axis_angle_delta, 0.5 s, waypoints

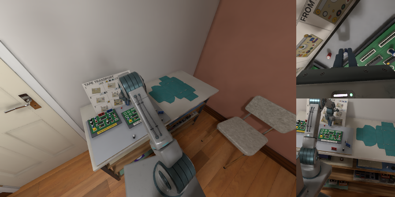R 658 142 60, 0 0 -100, -43 -90 0, 11. Base. Camera 3 128 727, 70 -20 -69, -27 -96 0

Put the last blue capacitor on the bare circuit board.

position: -4.2 0.2 0.5; rotation: 0.00 0.00 1.00 55.8; gripper: 0.0
